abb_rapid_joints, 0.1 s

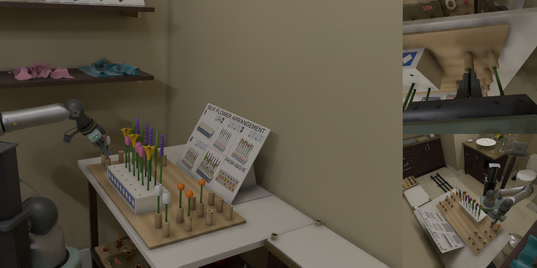R joints 100 -64 60 123 56 66 -8, 450 -29 88, 37 -38 -85, 72 70 0, 4. Torso joints 320. Camera -920 -733 670, 93 21 -31, 24 -97 4
MoveAbsJ [100.2,-63.6,60.1,123.0,55.6,65.8,-7.8], vmax, fine, tool0;
g_MoveTo 3.7;
Set_torso [320.0];

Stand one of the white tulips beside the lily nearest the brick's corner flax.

MoveAbsJ [100.1,-63.5,59.9,122.9,55.4,66.0,-7.7], vmax, fine, tool0;
g_MoveTo 0.0;
